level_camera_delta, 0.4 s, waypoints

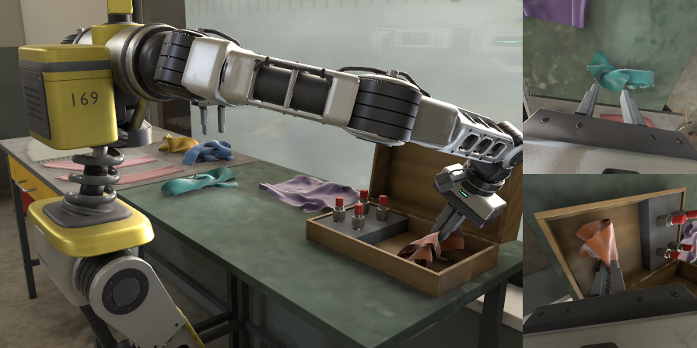R 333 370 867, -29 88 37, -54 -47 70, 5. L -141 276 1407, 0 100 0, -83 0 -56, 40. Base. Camera 1207, 0 28 96, 100 1 0

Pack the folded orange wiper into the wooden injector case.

R492519512500500500495 B500500500
